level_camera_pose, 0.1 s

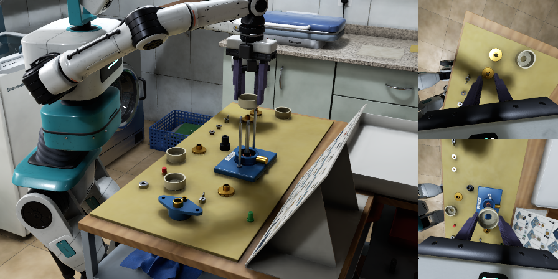R 114 485 1319, 0 100 0, 88 0 -47, 59. L 146 628 1673, 0 100 0, 100 0 4, 35. Base. Camera 713, 0 42 91, 100 -1 0
R529621580500600500588500453059 L537657668500600500600500504035 B500500500

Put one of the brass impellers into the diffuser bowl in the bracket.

R529621580500600500588500452049 L536658668500600500600500504035
